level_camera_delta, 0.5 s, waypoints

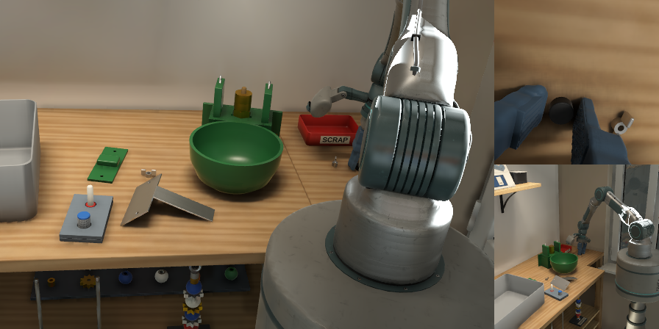R 336 726 1299, -15 99 2, -99 -15 6, 29. Base. Camera 741, 5 50 86, 100 -9 0

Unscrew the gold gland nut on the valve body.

R472426507500527499500 B500500500
